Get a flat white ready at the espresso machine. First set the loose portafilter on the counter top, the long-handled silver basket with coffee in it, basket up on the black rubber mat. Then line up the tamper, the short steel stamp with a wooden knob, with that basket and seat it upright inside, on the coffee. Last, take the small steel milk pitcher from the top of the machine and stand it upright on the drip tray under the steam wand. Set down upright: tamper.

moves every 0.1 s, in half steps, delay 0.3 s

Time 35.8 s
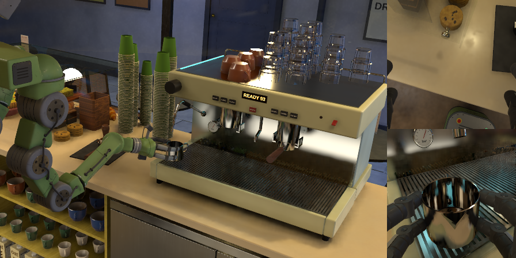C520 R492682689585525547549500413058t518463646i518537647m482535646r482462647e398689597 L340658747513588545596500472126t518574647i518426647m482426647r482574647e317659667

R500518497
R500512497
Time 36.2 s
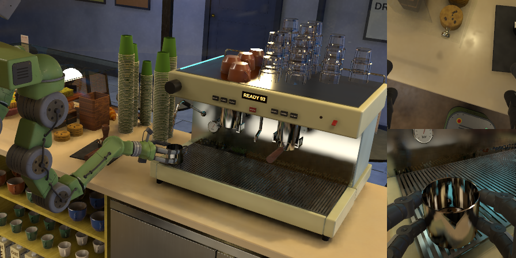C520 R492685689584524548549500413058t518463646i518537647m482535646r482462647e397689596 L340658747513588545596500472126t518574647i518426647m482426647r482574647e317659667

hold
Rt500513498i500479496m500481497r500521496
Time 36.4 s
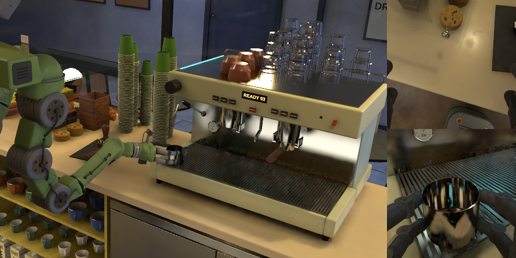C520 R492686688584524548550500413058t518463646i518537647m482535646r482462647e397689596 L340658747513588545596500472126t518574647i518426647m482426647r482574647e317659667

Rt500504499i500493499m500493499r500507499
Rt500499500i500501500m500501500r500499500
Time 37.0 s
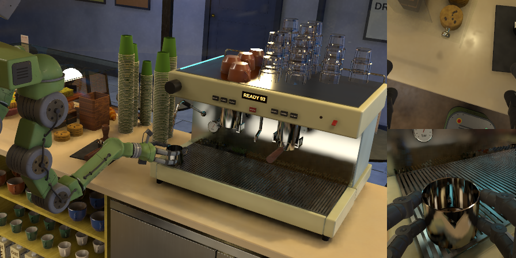C520 R492686688584523548550500413062t519461646i518539647m482537646r482460647e397689596 L340658747513588545596500472126t518574647i518426647m482426647r482574647e317659667

Rt500492500i500508500m500509500r500492500
Rt500494500i500506500r500495500
hold
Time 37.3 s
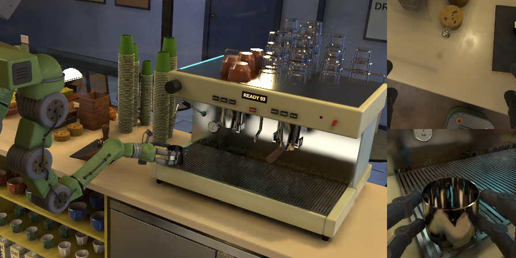C520 R492686688584524548550500413063t519461646i518540647m482538646r482460647e397689596 L340658747513588545596500472126t518574647i518426647m482426647r482574647e317659667

R497496498t500498501i500502500m500503501r500498500
R487490491t500493501i500507500m500508501r500493500
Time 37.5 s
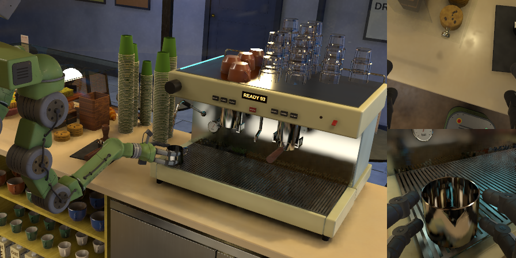C520 R492687688584524548550500413072t519455646i518544647m482543646r482456647e397689596 L340658747513588545596500472126t518574647i518426647m482426647r482574647e317659667

R474480484t500488500i500513500m500513500r500487500
R460472477t500486500i500514500m500514500r500486500
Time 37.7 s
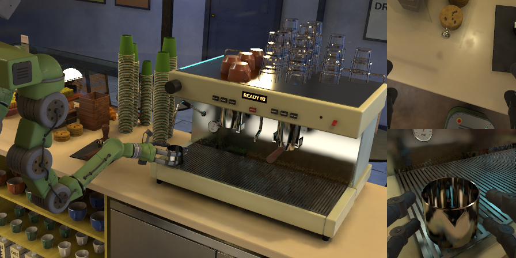C520 R492686688584524548550500413078t519453646i518547647m482546646r482453647e397689596 L340658747513588545596500472126t518574647i518426647m482426647r482574647e317659667

R452466471i500510499
R441464466
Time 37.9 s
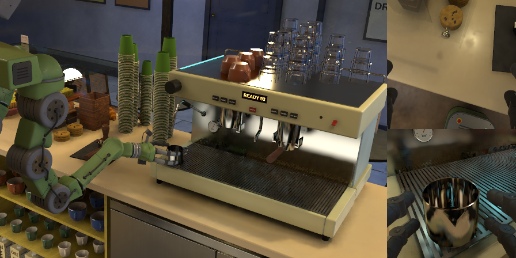C520 R492686688584523548550500413080t519452647i518547647m482548647r482452647e397689595 L340658747513588545596500472126t518574647i518426647m482426647r482574647e317659667

R433468460
R431472459t500501500
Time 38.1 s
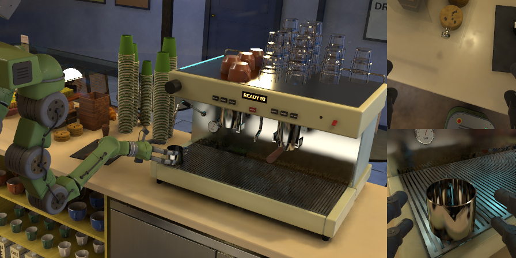C520 R487683686584524548550500413101t519441647i518558647m482558647r482442647e395689592 L340658747513588545596500472126t518574647i518426647m482426647r482574647e317659667

R435478461
R447482467
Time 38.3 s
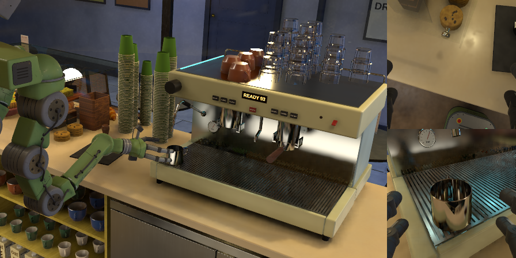C520 R481680682584524548550500413110t519436647i518562647m482563647r482438647e392688588 L340658746513588545596500472126t518574647i518426647m482426647r482574647e317659667

R465488477
R481494489
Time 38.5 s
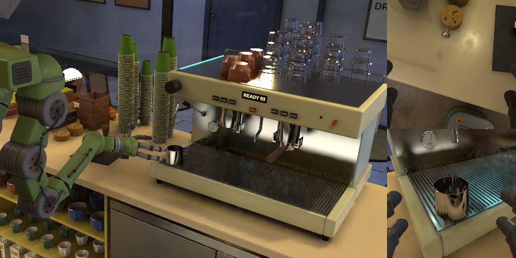C520 R474677678584523548550500413111t519437647i518563646m482563647r482438647e390687582 L340658746513588545596500472126t518574647i518426647m482426647r482574647e317659667

hold
hold
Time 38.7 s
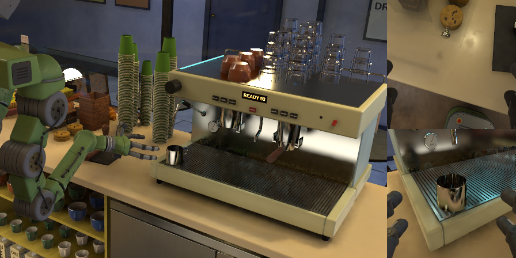C520 R468675675584524548550500413110t519437647i518563646m482563647r482438647e389686577 L340658746513588545596500472126t518574647i518426647m482426647r482574647e317659667

hold
hold
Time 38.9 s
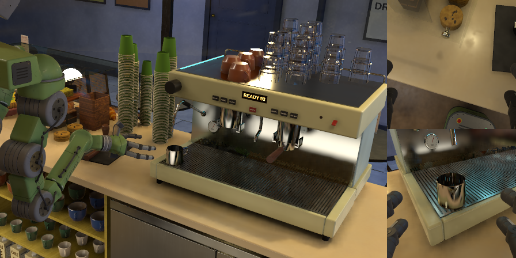C520 R466674674584523548550500413110t519437647i518563646m482563647r482438647e389686575 L340658746513588545596500472126t518574647i518426647m482426647r482574647e317659667

R500498497
hold
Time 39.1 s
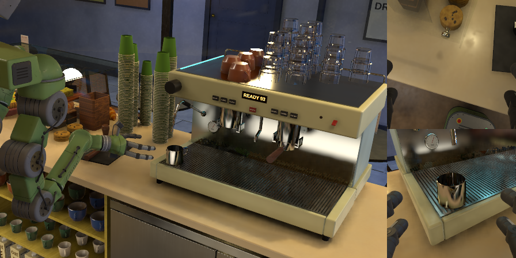C520 R466674674584523548550500413110t519437647i518563646m482563647r482438647e389686575 L340658747513588545596500472126t518574647i518426647m482426647r482574647e317659667

hold
hold
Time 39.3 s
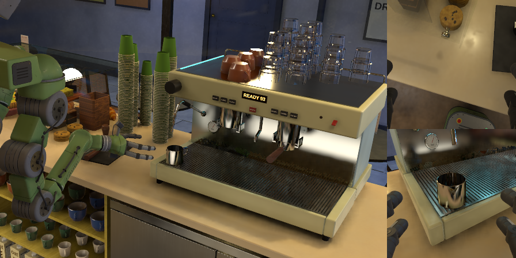C520 R466674674585523548549500413110t519437647i518563646m482563647r482438647e389686575 L340658747513588545596500472126t518574647i518426647m482426647r482574647e317659667

hold
hold
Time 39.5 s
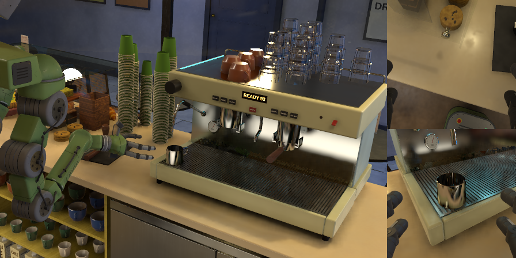C520 R466674674585523548550500413110t519437647i518563646m482563647r482438647e389686575 L340658747513588545596500472126t518574647i518426647m482426647r482574647e317659667

hold
hold
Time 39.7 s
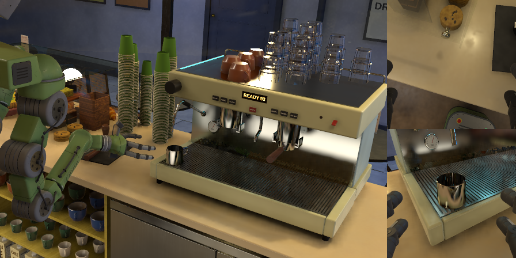C520 R466674674585523548550500413110t519437647i518563646m482563647r482438647e389686575 L340658747513588545596500472126t518574647i518426647m482426647r482574647e317659667

hold
hold
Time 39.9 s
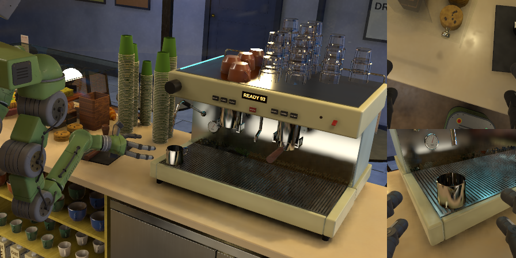C520 R466674674585523548550500413110t519437647i518563646m482563647r482438647e389686575 L340658747513588545596500472126t518574647i518426647m482426647r482574647e317659667

done
